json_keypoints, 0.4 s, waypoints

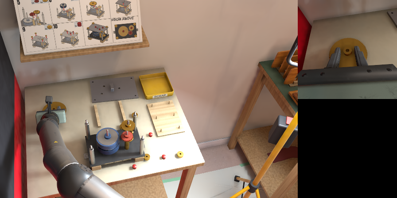R 881 50 21, 78 -35 -53, -41 -91 0, 34. Base. Camera -40 268 1100, 52 -41 -74, -56 -82 6
{"arm": {"points": [787.9, 92.0, 84.7, 892.0, 75.1, 21.3, 869.9, 25.8, 21.3]}, "base": [0.0, 0.0, 0.000]}

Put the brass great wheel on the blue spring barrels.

{"arm": {"points": [816.2, 65.4, 157.0, 890.7, 78.6, 60.0, 880.7, 25.4, 60.2]}, "base": [0.0, -0.1, 0.000]}
